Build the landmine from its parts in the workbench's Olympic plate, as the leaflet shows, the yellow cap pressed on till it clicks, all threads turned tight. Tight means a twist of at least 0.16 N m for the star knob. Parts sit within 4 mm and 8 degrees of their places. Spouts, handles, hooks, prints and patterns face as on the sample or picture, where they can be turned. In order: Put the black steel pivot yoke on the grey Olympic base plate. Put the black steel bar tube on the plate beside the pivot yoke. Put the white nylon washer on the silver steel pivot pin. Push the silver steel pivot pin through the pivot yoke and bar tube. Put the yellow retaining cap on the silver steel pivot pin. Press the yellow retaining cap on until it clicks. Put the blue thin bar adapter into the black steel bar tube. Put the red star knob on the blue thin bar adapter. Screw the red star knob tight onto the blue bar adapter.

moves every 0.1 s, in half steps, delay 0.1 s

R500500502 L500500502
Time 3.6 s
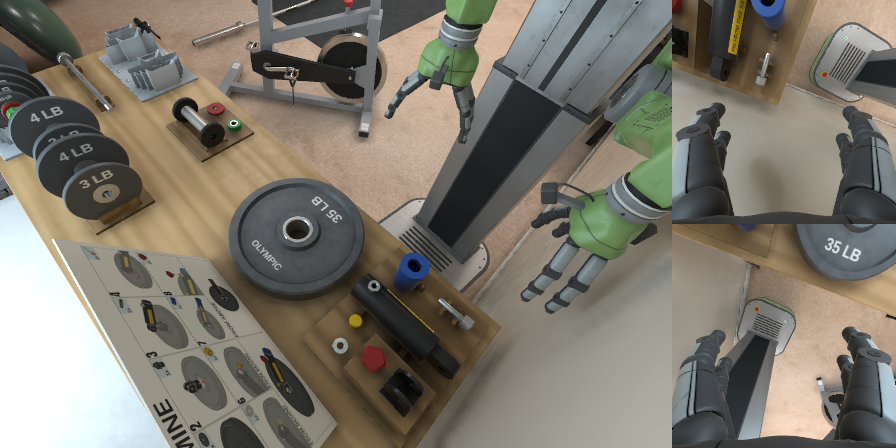C557 R552601379501600497410502543126t518426647i518574647m482574647r482426647e577563449 L591609308494600498544504590126t518574647i518426647m482426647r482574647e637576367

R498500502500504502500 L500500500498502500500
R494500500498508504500 L496502498498504500500
R484500499497520508500 L489504493494510498500e498498496
R472500498497532512500 L483508489490516497500e496498494
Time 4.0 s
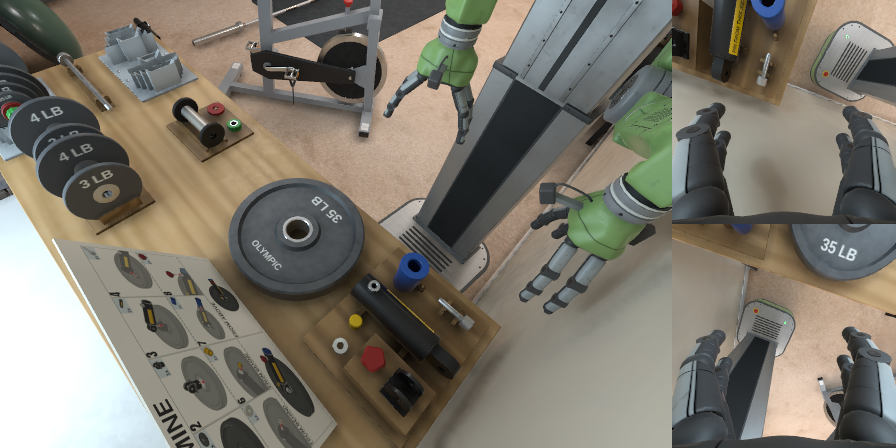C557 R550601379498600496413500549126t518426647i518574647m482574647r482426647e577564450 L590610307494600496547506588126t518574647i518426647m482426647r482574647e637576366

R457498495493546519500 L471510484486522497500
R447496492488558525500 L460514479482528497500
R439494491482564528500 L450514476478532500500
R437492489476566528500 L444512476476534500500
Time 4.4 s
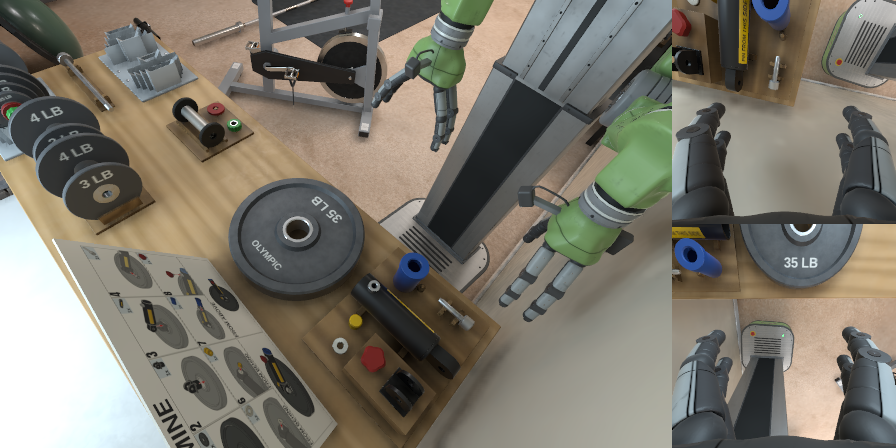C557 R539601377480598492438494578126t518426647i518574647m482574647r482426647e577570448 L583613303495599486563515577126t518574647i518426647m482426647r482574647e635579364

R437490487472564528500 L440510475476534500500
R439488485468564527500 L436508475474534502500
R436484483462560527500 L432506475472534504500
R436482483458558525500 L430504476470532504500
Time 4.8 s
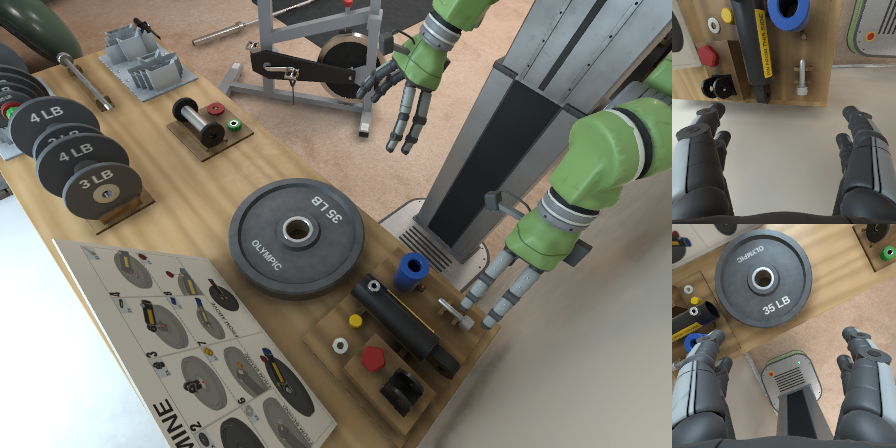C557 R525598374458589485478506597126t518426647i518574647m482574647r482426647e576578447 L569615297489595470579527556126t518574647i518426647m482426647r482574647e631583362

R434480483454554526500 L428502474466532503500
R432480483450550528500 L428502472464534503500
R428480484446546530500 L425498470460536501500
R425478486442540533500 L425494466454536500500
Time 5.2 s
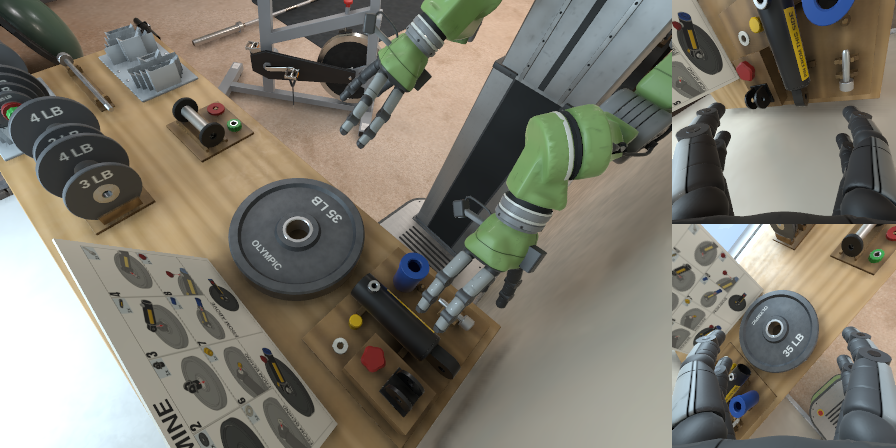C557 R510594370435573476509538592126t518426647i518574647m482574647r482426647e577585448 L554615290479585452588537528126t518574647i518426647m482426647r482574647e628585361

R423478488445532535500 L431488461448538496500
R423478492447524538500 L436484457441538493500
R429480494455514542500 L446480456437538487500
R437486495465504541500 L459476459434538483500
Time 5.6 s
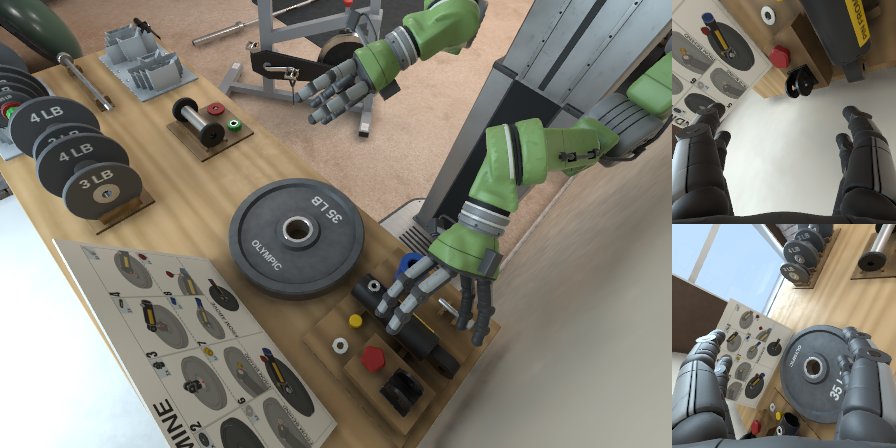C557 R494589367416543468510571570126t518426647i518574647m482574647r482426647e579589452 L539612281468564430593535489126t518574647i518426647m482426647r482574647e626587361

R448488496479496540500 L471474464434536479500
R456490500489492541500 L478472470436534475500
R464492497497488540500 L482470477435532471500
R470494496503486538500 L485472485437532469500
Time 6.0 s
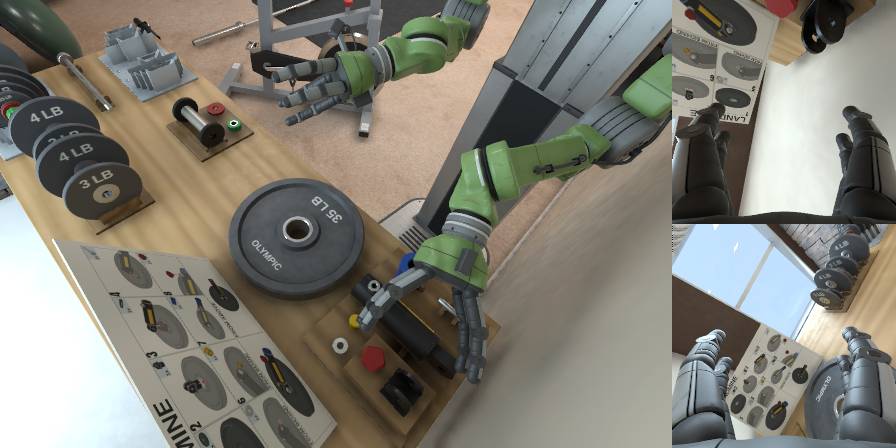C557 R484586366409515461486577562126t518426647i518574647m482574647r482426647e582591454 L533605274457535417590506457126t518574647i518426647m482426647r482574647e628589362

R475494494509484537500 L486476497439530467500
R479496494515484537500 L486476505439530465500
R485496491519484535500 L485478513441530463500
R489498489521484532500 L485484519443530460500
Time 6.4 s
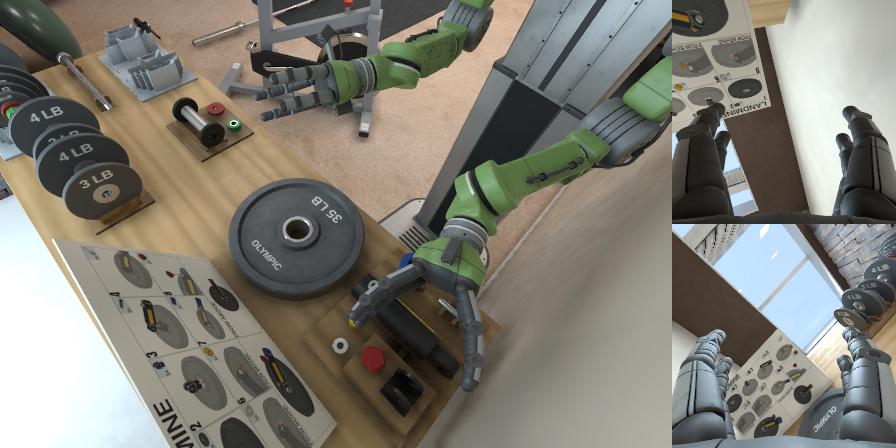C557 R479585364413497452461564566126t518426647i518574647m482574647r482426647e583592453 L529600274445512417575463445126t518574647i518426647m482426647r482574647e631591363

R493498487520484530500 L484488527443530460500
R495500486522482530500 L483492533443532460500
R499502486524482528500 L481496540445532460500
R503504486526480526500 L484502545446532458500
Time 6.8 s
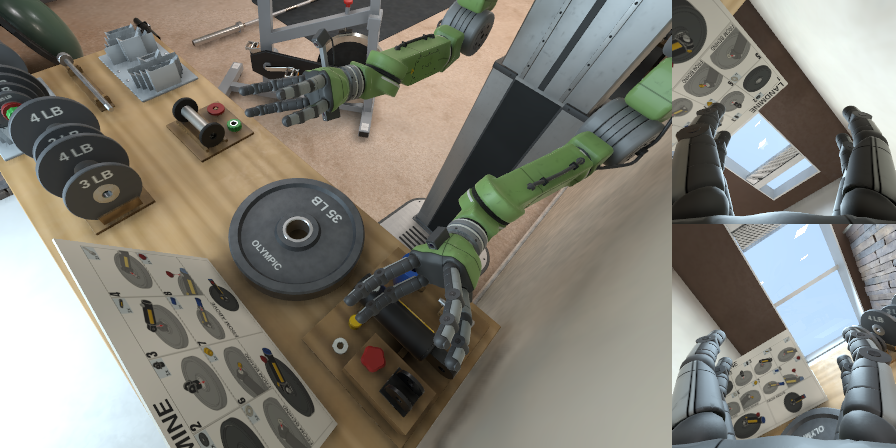C557 R478585361421488440441543569126t518426647i518574647m482574647r482426647e583593451 L525598281430499429547425454126t518574647i518426647m482426647r482574647e635592365

R505506486526480524500 L484506551446532458500
R507508485526480524500 L486508555446532458500
R511510485526478522500 L489512557446532458500
R513512485526478518500 L491514559447534460500
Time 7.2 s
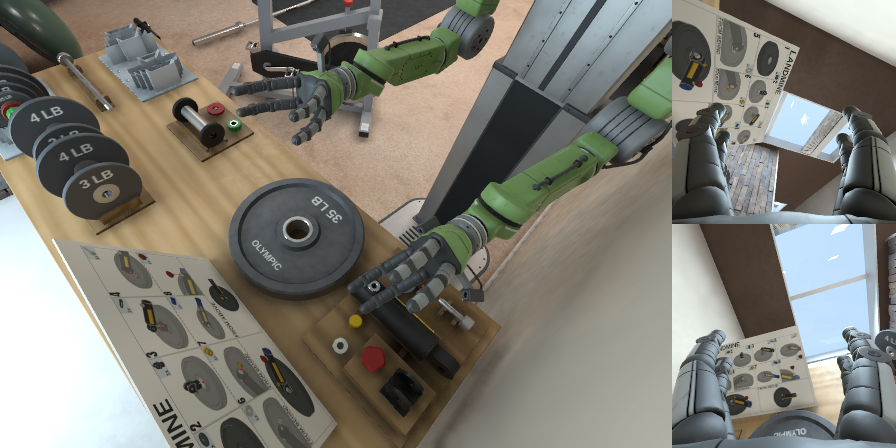C557 R479586357432488427427519565126t518426647i518574647m482574647r482426647e583594449 L521601292415500447512403481126t518574647i518426647m482426647r482574647e638592368

R515516489527478516500 L495516563447536460500
R519518490527476512500 L497516562447536460500
R521518492527476510500 L501518562447536460500
R524522496527476506500 L505516562445536462500
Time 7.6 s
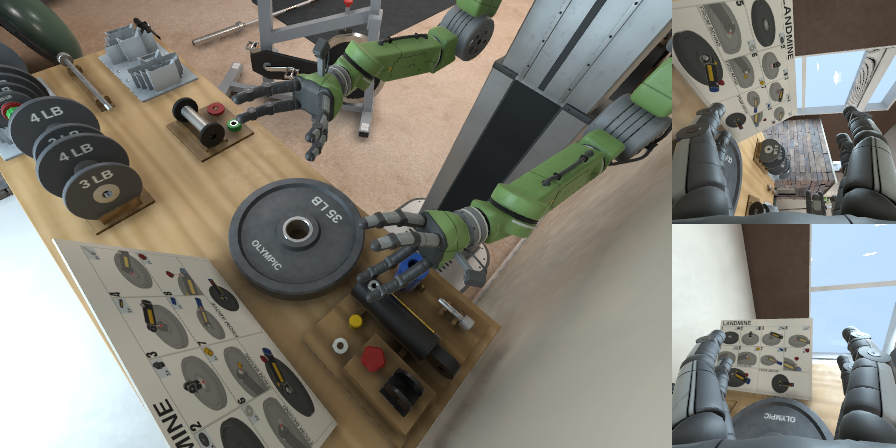C557 R483590354446497416416501554126t518426647i518574647m482574647r482426647e582593448 L520605305406510468484403519126t518574647i518426647m482426647r482574647e642592370

R524524500526478502500 L511516561445536462500
R524526504526478498500e498496496 L515512559447536462500e513504511
R525526508528480494500 L520508555447538464500
R525528516529482490500 L524504550445538466500
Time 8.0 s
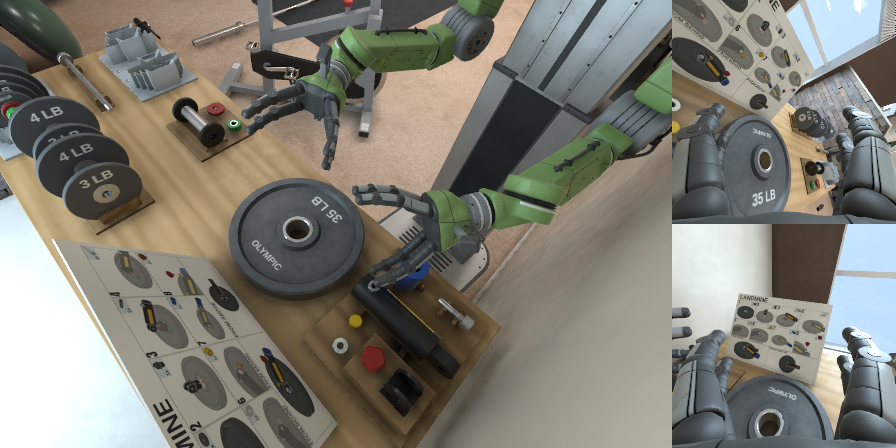C557 R488596354459514410409492540126t518426647i518574647m482574647r482426647e582593447 L522608318405526485470425559126t518574647i518426647m482426647r482574647e645592372

R524524524531486487500 L532500546445538466500
R522526530533490483500 L535494541445538466500
R519524541535494481500 L541490537445538466500
R518520549536500479500 L547486530443538466500
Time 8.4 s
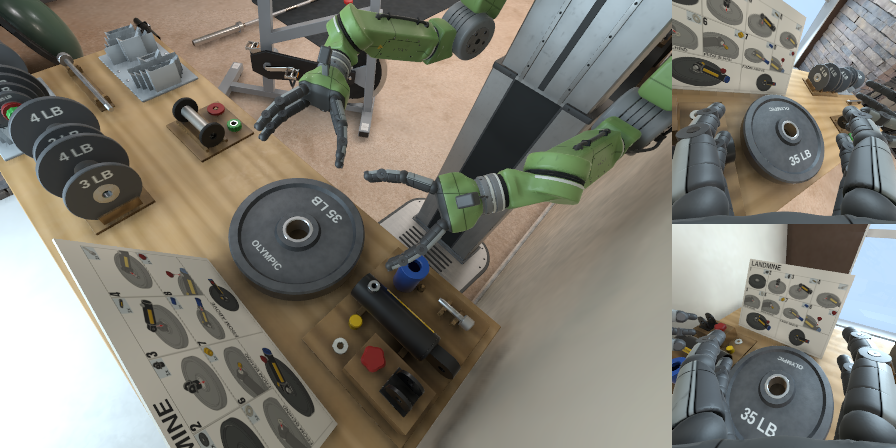C557 R493603360469538413405495531126t518426647i518574647m482574647r482426647e582591446 L530609326411545495476462590126t518574647i518426647m482426647r482574647e647591374

R512516551532504479500 L546484522449532470500
R508510548529508482500 L541484515458526475500
R505506538521508488500 L533488509470518482500
R502502528515506493500 L522490504481512487500
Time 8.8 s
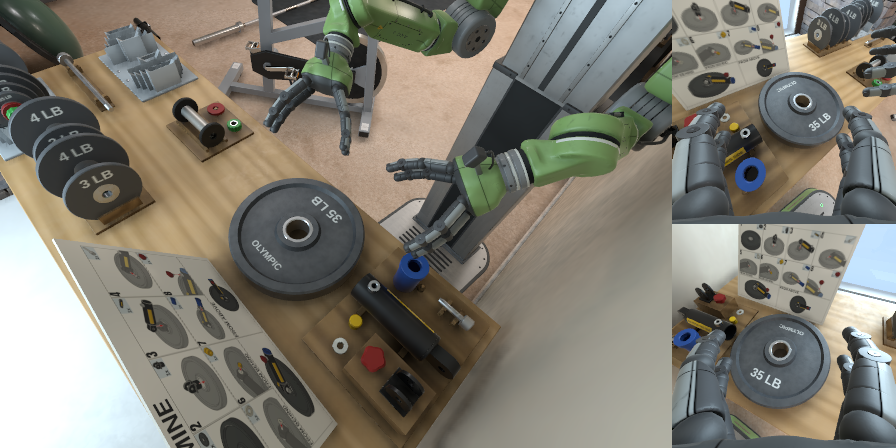C557 R494606370471558424406499535126t518426647i518574647m482574647r482426647e581590446 L538607330420559495491495599126t518574647i518426647m482426647r482574647e650590375

R501500516 L512494501489506493500
R500500506504502498500
hold
hold
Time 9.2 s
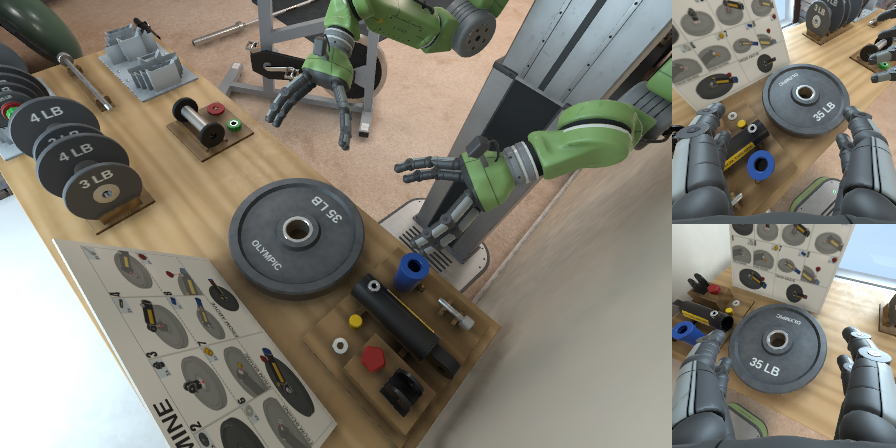C557 R494606372471562427407500537126t518426647i518574647m482574647r482426647e581590446 L540606330421562494493500600126t518574647i518426647m482426647r482574647e650590375

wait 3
R504496500 L502498502
L502498504
hold
hold
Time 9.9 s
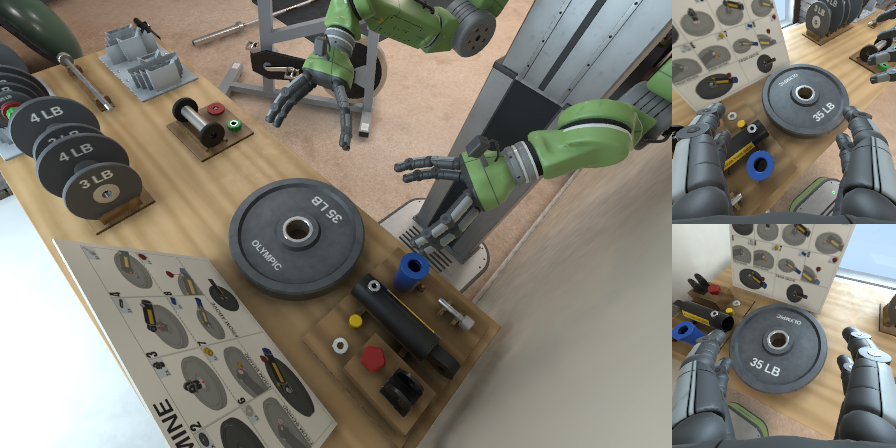C557 R495606372471562427407500537126t518426647i518574647m482574647r482426647e581590446 L540606330421562495493500600126t518574647i518426647m482426647r482574647e650590375

hold
B500498503
B501494512
B503487525
B504481538
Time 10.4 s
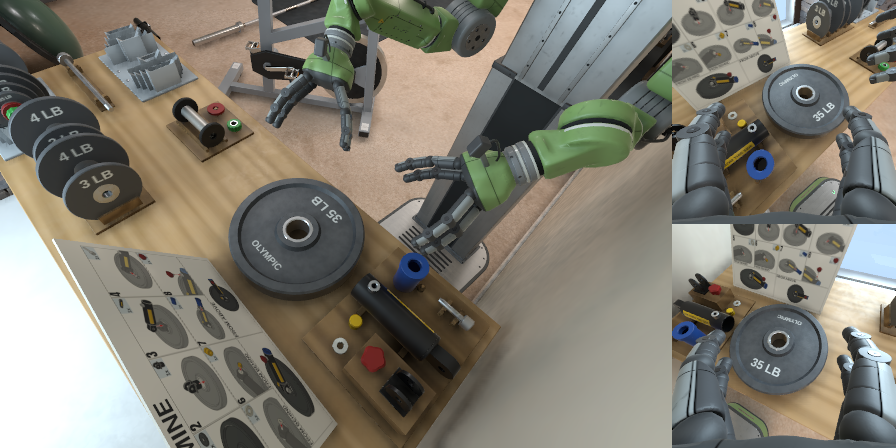C557 R495606370472562426406500535126t518426647i518574647m482574647r482426647e578590446 L541606329421561493491500600126t518574647i518426647m482426647r482574647e649590378

B505475550
B507469560
B508465568
B509462575
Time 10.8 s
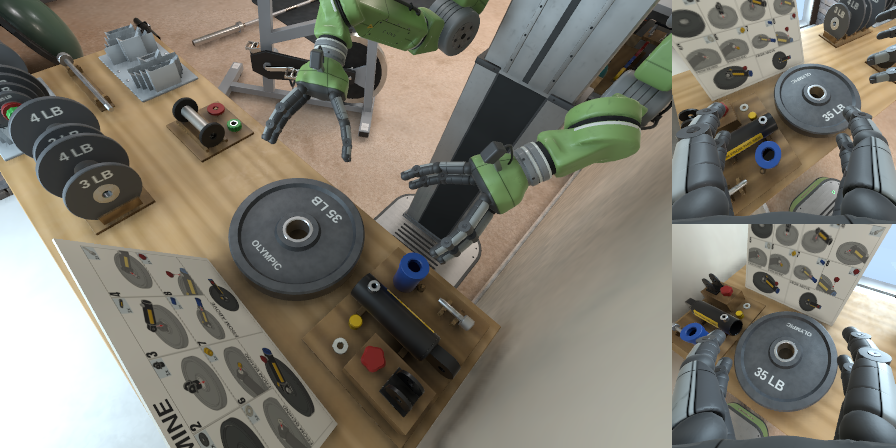C557 R494606359484562423402500521126t518426647i518574647m482574647r482426647e565590446 L546606325423561482477500597126t518574647i518426647m482426647r482574647e646590390

B510460579
B511458582
B511459582
B510460580
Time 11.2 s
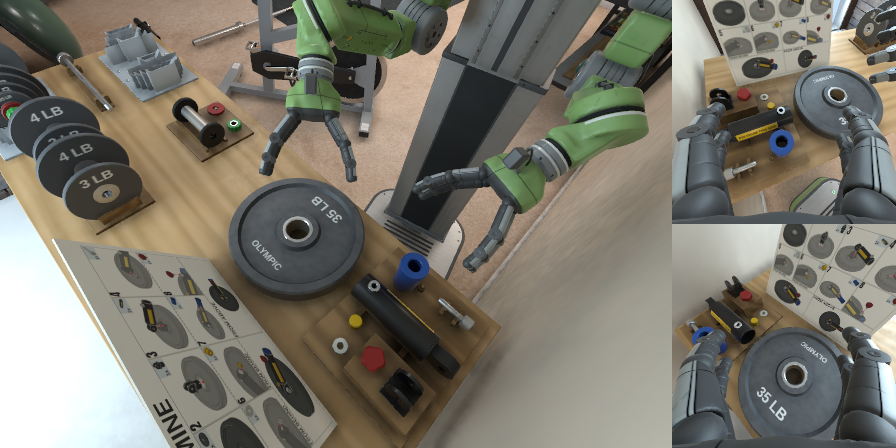C557 R496606341501562421400500498126t518426647i518574647m482574647r482426647e546590442 L554606320429561465455500589126t518574647i518426647m482426647r482574647e637590406

B509462576
B508465570
B508469562
B506474552
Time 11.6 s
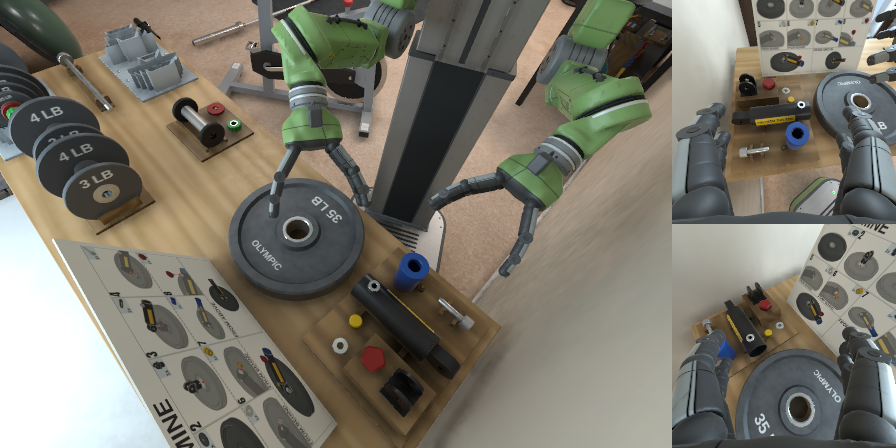C557 R502606326518562423403500477126t518426647i518574647m482574647r482426647e530590434 L563606317439562451438500578126t518574647i518426647m482426647r482574647e627590418

B504479541
B503485529
B502492516
hold
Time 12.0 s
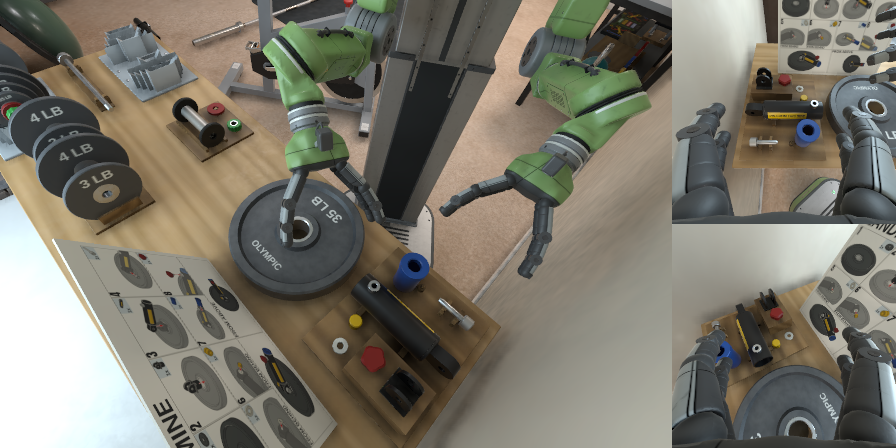C557 R506606318526562426406500467126t518426647i518574647m482574647r482426647e524590430 L568606316444562444429500571126t518574647i518426647m482426647r482574647e622590422

hold
hold
hold
hold
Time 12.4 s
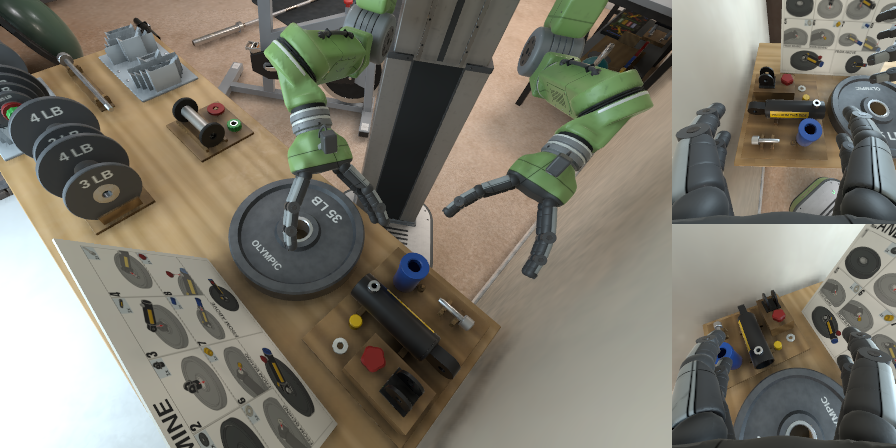C557 R507606318526562426406500467126t518426647i518574647m482574647r482426647e524590430 L569606316444561444429500571126t518574647i518426647m482426647r482574647e622590422

hold
L498500502
R500510502e500510500 L500510502e500510500
R502524502e500526500 L502524502e500526500
